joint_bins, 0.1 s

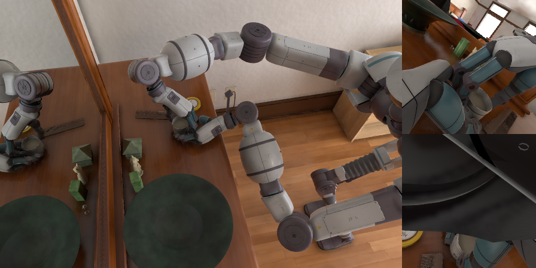R joints 135 30 -91 53 129 -112 -107, 842 -223 47, 0 0 -100, -76 65 0, 57, tips 21 18 153, 30 95 154, 6 94 155. L joints 95 3 -63 101 -10 -95 138, 839 -217 14, 73 -54 -42, -59 -81 2, 35, tips 22 -19 153, 23 -93 155, 9 -56 79. Torso joints 277. Camera 900 469 983, -11 -55 -83, -98 19 0

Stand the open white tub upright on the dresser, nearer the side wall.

128 128 128 128 128 128 128 87 128 128 128 128 128 128 128 128 128 128 128 128 128 128 128 128 44 127 144 132 126 113 132 128 128 128 128
